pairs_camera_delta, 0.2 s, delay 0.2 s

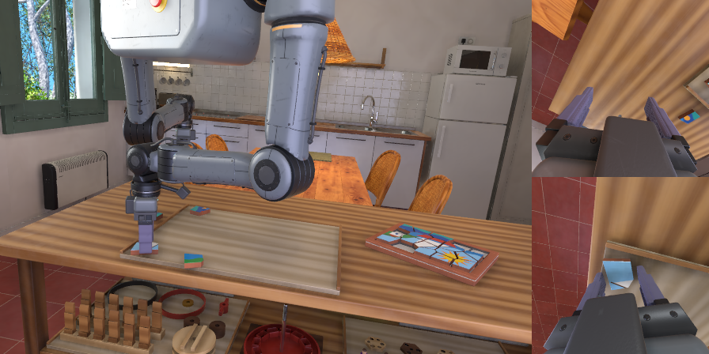R -291 159 915, -7 97 23, -23 -24 94, 58. L -318 -67 1430, -7 97 23, 26 24 -94, 94. Base. Camera 423, 7 -97 -23

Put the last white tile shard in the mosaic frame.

R: position x=+0 y=-3 z=-1 grip=-18 | L: position x=+0 y=+0 z=+0 | base forward=+0 left=+0 turn_left=+0.0
